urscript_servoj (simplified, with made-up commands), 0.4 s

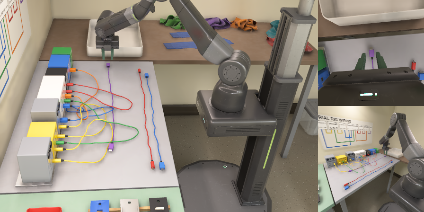R joints 28 57 65 -17 52 72, 583 -402 855, 0 -26 -97, -100 -1 0, 31. Torso joints 431. Base. Camera 564 1259 1689, -13 -82 -56, -99 11 6
servoj([0.4829, 0.9885, 1.1392, -0.2897, 0.9072, 1.2501])
rq_move(184)
set_torso([0.431])
set_base([0.000, 0.000, 0.0000])

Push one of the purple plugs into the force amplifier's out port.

servoj([0.4791, 0.9863, 1.1460, -0.2933, 0.9037, 1.2565])
set_base([0.000, 0.000, -0.0001])
